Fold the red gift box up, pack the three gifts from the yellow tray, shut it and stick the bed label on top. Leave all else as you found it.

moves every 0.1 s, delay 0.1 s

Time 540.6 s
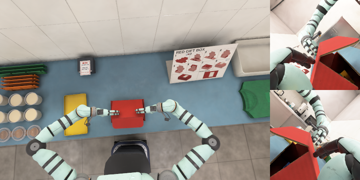C578 R511765270447585492415447498081t513490603i517580606m503590605e601721225 L460766267554584499416553492081t513510603i518411604m503410605e371713220

R498505522503498503500 L502466489506500529500
R502508532519489499500 L507463485508499532500
R503510538533481496500 L514469480509498530500
R499509534525475498500i500505499 L526478472512498522500
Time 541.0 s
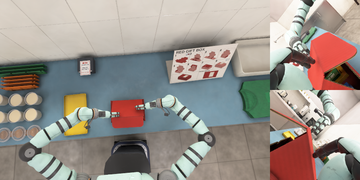C578 R511768279447584498417447485081t513490603i517578607m503590605e596725230 L461756264523597506403524495081t513510603i518411604m503410605e378689217

R494508525510472499500i500508498 L537487465513499513500
R488506517501472502500i501509497 L546498467510502507500
R483504509497477504500i501507498 L550508473507505504500
R478503501496492504500i501505499 L543523483503506501500
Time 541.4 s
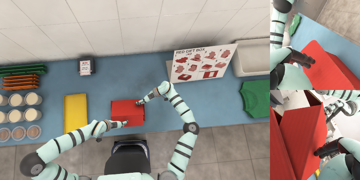C578 R509772291446584495433453443081t513490603i517585605m503590605e575731244 L476750251500597523400501495081t513510603i518411604m503410605e402664211

R476502494496506503500 L531533490501505500500
R483501492498510502500 L517523495500503499500
R493499493500508501500 L505509498
R497498495500505500500i500499500 L499508503
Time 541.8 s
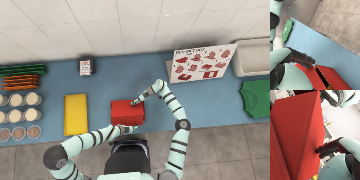C578 R501774291441580490436446445081t513490603i518590604m503590605e570735246 L490761247500597526400500502081t513510603i518411604m503410605e421664218

L498512509
L498513513m500501501
L498511514m500501501
L499508513
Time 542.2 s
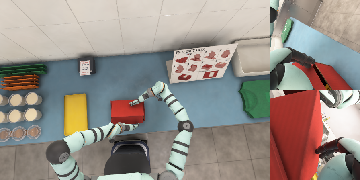C578 R500774290441580492434446448081t513490603i518589604m503590605e572735245 L490766250501597526400501502081t513510603i518411604m504409605e421669223

L499505512
L499502510m499502500
L499500508t499500500
hold
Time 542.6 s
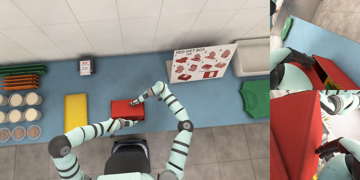C578 R500774290441580492434446448081t513490603i518589604m503590605e573735245 L489769256501597526400501502081t514511603i518411604m505410605e420673227

hold
Ri501499500 L499499499m498502500
Ri501498500 Lt498500500
Ri501497501
Ri501495501
Ri501494502 Lm498502501
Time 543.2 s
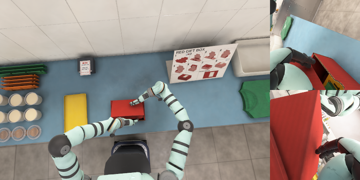C578 R500774290441580492434446448081t513490603i517587604m503590605e573735245 L489769257501597526400500502081t513511603i518411604m504410605e419673227

Ri501493502
Rt500500499i501492502
Ri501491502
Rt501500499i501490502 Lm498502500
Rt500499500i501490502
Rt500500501i501490502
Ri501490502
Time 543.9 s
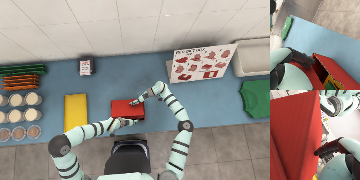C578 R500773290440580492434445448081t513490602i517584605m503590605e572735245 L489769257501597526400500503081t513510603i518411604m503410605e419674227

hold
Ri502492502
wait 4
Ri503493501
Ri503494501
Rt501501500
Lm498503501
hold
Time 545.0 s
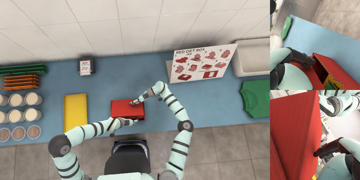C578 R500773290440580492434445449081t513490603i517582606m503590605e572735245 L489769257501597526400500503081t513511603i518411604m503410605e419674227

hold
Ri503495501 Lt501500500m498503500
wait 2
Lm499502500
Rt501501499
Lm499501500
Rt500501500
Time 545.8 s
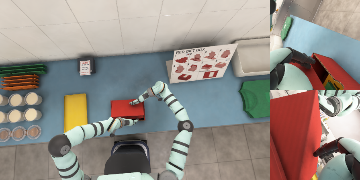C578 R500773290440580492434445449081t513490603i517582606m503590605e573735245 L489769257501597526400500503081t513510603i518411604m503411605e419674227

Ri503496501
Rt500500501
Rt500499501
Lm498500500
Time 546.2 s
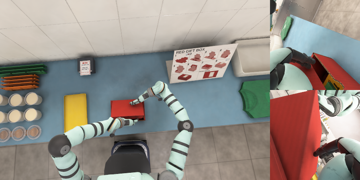C578 R500773290440580492434445449081t513491603i518582606m503590605e573735245 L489769257501597526400500503081t513510603i518411604m504411605e419673227

Rt500499500
hold
Ri503497500
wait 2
Lm498500500
Ri502496501
Ri502495501 Lm498499500
hold
Ri502494501
hold
Ri502493501
Ri502493502
Ri502492502 Lm499499500
hold
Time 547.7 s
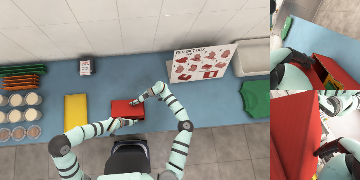C578 R500773290440580492434445449081t513489603i518582606m503590605e573735245 L489769257501597526400500503081t513510603i518411604m503411605e419673227

Rt500501500
Ri502493501
R500501498501499499500
R499502498503498498500i502494501 L500503498
R499502498504497496500 L499508496
R499502497504496494500i502494501 L499509494
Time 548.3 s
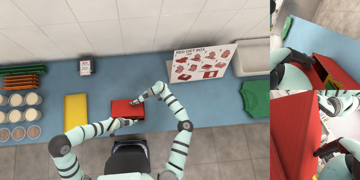C578 R500773290441580492434446447081t513490603i518581606m503590605e572734245 L489770257501597526400500503081t513510603i518411604m504410605e420674228

R499503497505496494500t500499500 L500508493
R499503496505496494500i502494501 L500505492
R499503496505497494500i502494501 L500501490m498501500
R498503496506497494500i502495501 L496490487499500500500m499501500
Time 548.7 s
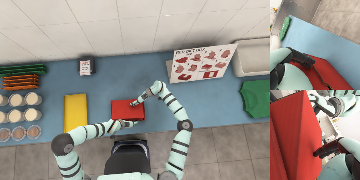C578 R500774290447585494433455441081t513489603i518581606m503590605e571732246 L489774254501597526400500502081t513510603i518411604m503409605e422674228

R498503496507497493500 L490480484m501501500
R498503496508498492500i501495501 L480473481499500500500
R498504496508498492500 L474472481
R497504496508499492500 L482482487
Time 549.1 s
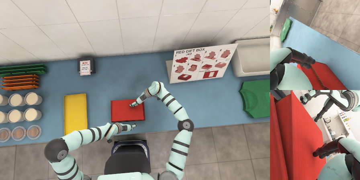C578 R500776289455590500432466435081t513489603i518581606m503590605e571729246 L484767248501597525400501502081t513510603i518411604m503410605e416668222

R498504497507500492500i501497500 L493493495
R499503498505500494500
R499502499503500497500t501502501i500499500
hold
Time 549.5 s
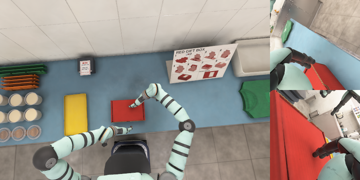C578 R499777288465593508430479432081t512488603i518580606m503590605e572725246 L480762244501597525400501502081t513510603i518411604m503410605e410665217

hold
hold
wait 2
Rt502502501 L498499500
hold
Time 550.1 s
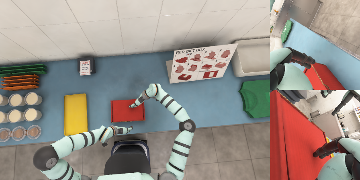C578 R499777288465593509430480432081t512489603i518580606m503590605e572725246 L480762244501597524400500502081t513510603i518411604m503410605e411665217

hold
hold
hold
Rt502502501
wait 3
R504490505494500506500 L483494517509506499500t499490501i500505501m500506500
R511477509487501512500 L466490535517512497500t499485501i500511501m500511500
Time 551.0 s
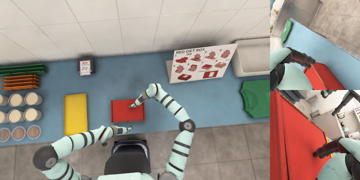C578 R500777288464593507430478432081t513490603i518580606m503590605e572725246 L479762246501596526400500504081t513510603i518411604m503411605e410666217

R518466503487510507500t500501500i500506499e513492494 L459490540519514497500t500485501i500512501m500512500
R524463493490520496500t499499500i500510498e534475484 L459490540520513497500t500488500i500508499m500512500
R524469485496521485500i500510498 L462489539521513497500t500488500i500508499m500512500
R520479481500517478500 L462490540521513497500t500487500i500509500m500512500
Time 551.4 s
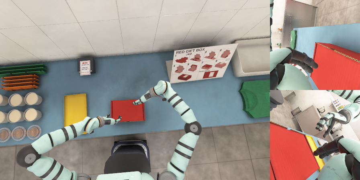C578 R508764289462592500419467452081t513490604i518586605m503590605e579721243 L462757265515584552403502525055t513493605i518425606m503425605e384679215

R517485480501514476500 L459492541521513497500t500489500i500512500m500512500
R516487479501514475500 L458495542520513498500t500496500i500512500m500510500
R517487478501514474500 L461499542520513504500t500497500i500505500m500505500
R517488478501513476500 L463502541520514512500t500501500m500501500
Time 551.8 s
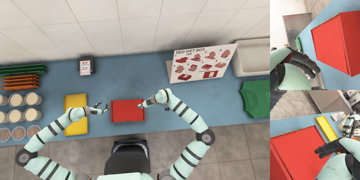C578 R517758280499600507404501472081t513490603i518589604m503590605e588704234 L444754284529565570410493544031t513482605i518438606m503439605e367702211

R511492486501508485500 L465505540519514521500t500495499i500503499m500501499
L466509541519514527500t500499500i500503500m500502500
R501499499 L466513542519514530500t500497500i500503500m500501500
L466514542519513531500t501493499i500505499m500503500
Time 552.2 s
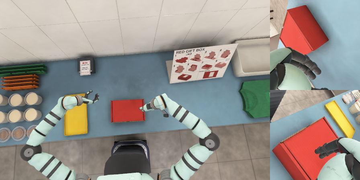C578 R522755275518598507404519482081t513490603i518589604m503590605e588696230 L427758303528552581431453555027t513480604i518441605m503441605e369706216

R500499498500500500500 L465514541520513531500t500501500i499500500m500501500
L465513541520513531500t500502500i500499500
L465513541520513531500m500499500
L467513538519513529500
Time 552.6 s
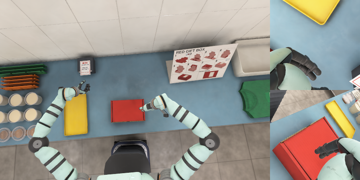C578 R522755275518598507404519482081t513490603i518589604m503590605e588696229 L411764323525539589473415545025t513479604i518442605m503442605e376709225

L481507523512508518500
L496501507505502507500
hold
hold
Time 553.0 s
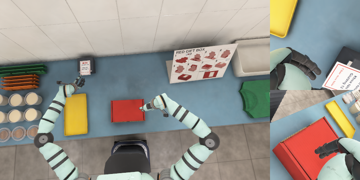C578 R521755276518598507404519482081t513490603i518589604m503590605e588696229 L403768331526532591496406534026t513480604i518441605m503441605e380712229

L502497499
hold
L502498499
R501499499 L503498499
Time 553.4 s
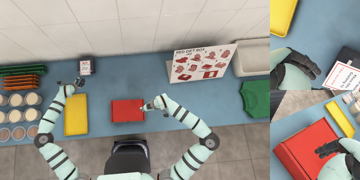C578 R522755275518598507404519482081t513490603i518589604m503590605e588696230 L404767331526532591497406534026t513480604i518441605m503441605e380712229

L503497499
hold
hold
L501511507
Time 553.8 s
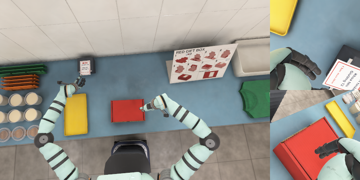C578 R522755275518598507404519482081t513490603i518589604m503590605e588696229 L404767331526532591497406534026t513480604i518441605m503441605e380712229

L501523515500501500500
L502524517
L502519516
L502511513
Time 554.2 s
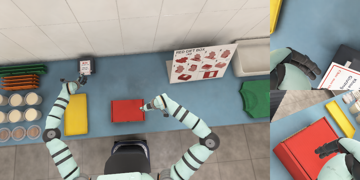C578 R522756276518598507404519482081t513490603i518589604m503590605e588696229 L405776338527532591497406534026t513480604i518441605m503441605e386719235

L502504511
L501500506
hold
hold
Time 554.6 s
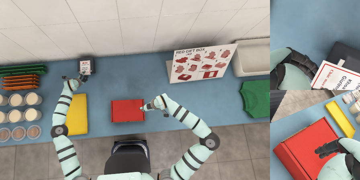C578 R522755275518598507404519482081t513490603i518589604m503590605e588696229 L405778343527532591497406534026t513480604i518441605m503441605e393725239

Lt500497500i500502500m500502500
Lt500495500i500505500m500504500
Lt500495500m500504500
Lt500496500i500505500m500504500
Lt500496500i500505500m500504500
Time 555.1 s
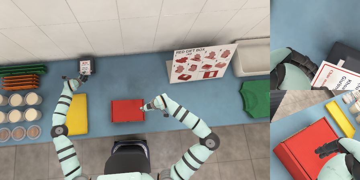C578 R522755275518598507404519482081t513490603i518589604m503590605e588696229 L405778343527532591497406534019t513476604i518445605m503444605e393725239

Lt500496500i500505500m500504500
Lt500496500i500505500m500505500
Lt500496500i500505500m500505500
Lt500496500i500505500m500505500
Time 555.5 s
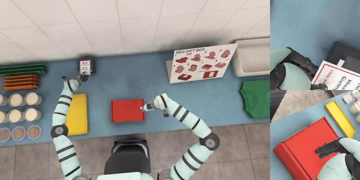C578 R522755275518598507404519482081t513490603i518589604m503590605e588696229 L405778343527532591497406534010t513472604i518451605m503449605e393725239

Lt500496500i500506500m500505500
Lt500496500m500505500
Lt500496500m500505500
Lt500499500m500501500
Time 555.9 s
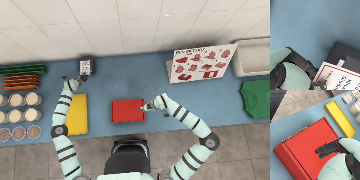C578 R522755275518598507404519482081t513490603i518589604m503590605e588696229 L405778343527532591497406534000t513468605i518456606m503455605e393725239

L500492497t500495498i499504498m500500499
L500484496t501491496i499507497m500501498
L500475493t501489496i499509497m500503498
L500468490i499507497
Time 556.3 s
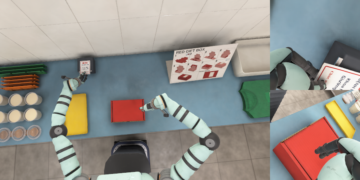C578 R522756276518598507404519482081t513490603i518589604m503590605e588696229 L405776343526532591497406534000t513467604i517458605m503455605e392723238

L500462488
L500461488e494475492
L500474492
hold
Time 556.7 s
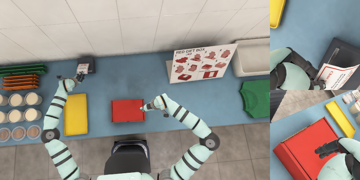C578 R522755275518598507404519482081t513490603i518589604m503590605e588696229 L405760338526532591497406533000t513466604i517458605m503456605e387712234

hold
hold
hold
L500497498
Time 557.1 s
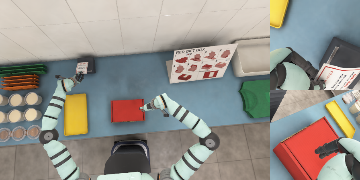C578 R522756276518598507404519482081t513490603i518589604m503590605e588696229 L405759338526532591497406534000t513466604i517458605m503456605e387711234

L511497489
L530498472500501500500
L543497460
L547497456
